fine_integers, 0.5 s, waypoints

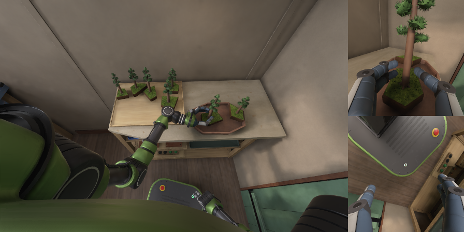R 116 -173 527, 13 16 -98, 63 75 20, 126, tips 0 -75 146, 12 74 147, -12 74 147. L 548 -77 946, 55 -83 -7, -83 -56 1, 33, tips 0 25 146, 12 -25 147, -12 -24 147. Camera 98 16 1626, 50 12 -86, 24 -97 0
11633,-17298,52657,10511,28735,2988,12610,0,-7488,14558,1151,7368,14672,-1151,7368,14672,54780,-7706,94607,16978,-8999,15749,3257,0,2518,14587,1152,-2455,14668,-1152,-2442,14686

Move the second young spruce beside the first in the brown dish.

11547,-17271,52703,10481,28724,3033,12610,0,-7484,14559,1152,7362,14674,-1151,7362,14674,54697,-7819,94584,16856,-9116,15645,2204,0,1918,14587,1151,-1955,14668,-1151,-1842,14686
